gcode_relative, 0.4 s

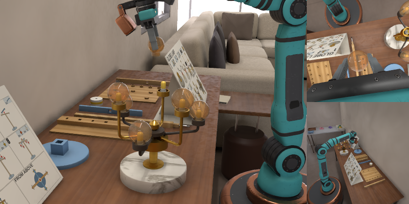R 493 331 326, -24 -9 -97, -33 95 -1, 57. Base. Camera -48 1437 537, 42 -85 -32, -89 -45 2

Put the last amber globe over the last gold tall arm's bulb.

G91 G1 X-50.1 Y80.3 Z7.2 A0.0 B0.0 C0.0 S53.0
